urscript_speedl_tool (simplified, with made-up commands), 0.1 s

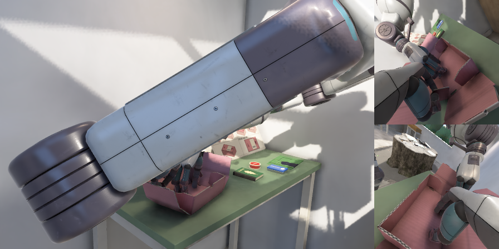R 21 443 990, 1 100 2, -56 2 -83, 50, tips 21 23 153, 30 93 154, 5 93 155. L -82 411 907, -33 92 20, -53 0 -85, 0, tips 23 -47 133, 28 -65 136, 9 -56 79. Base. Camera 1267, 1 21 98, 100 -3 0

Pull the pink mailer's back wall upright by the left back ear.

right: speedl(in_tool([0.000, 0.000, 0.000, 0.00, 0.00, 0.00]), a=5)
right: rq_move(144)
right: set_thumb([0.000, 0.000, 0.000])
right: set_index([0.000, 0.000, 0.000])
right: set_middle([0.000, 0.000, 0.000])
left: speedl(in_tool([0.000, 0.000, 0.000, 0.00, 0.00, 0.00]), a=5)
left: rq_move(255)
left: set_thumb([0.000, 0.000, 0.000])
left: set_index([0.000, 0.000, 0.000])
left: set_middle([0.000, 0.000, 0.000])
set_base([0.000, 0.000, 0.00])
